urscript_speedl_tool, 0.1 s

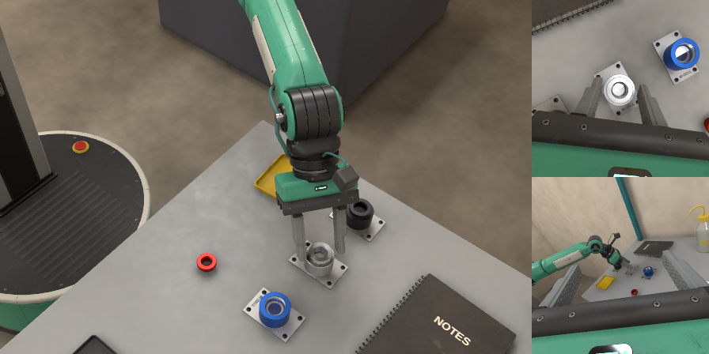R -310 526 442, 100 7 7, 5 22 -97, 110. L 110 799 523, 13 87 -48, -97 1 -23, 48. Camera 845, 3 77 63, 100 -4 0

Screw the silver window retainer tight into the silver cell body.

speedl(in_tool([0.000, 0.000, 0.000, 0.00, 0.00, 0.00]), a=5) # right
rq_move(0) # right
speedl(in_tool([-0.001, -0.001, 0.003, 0.82, -0.10, -1.34]), a=5) # left
rq_move(144) # left
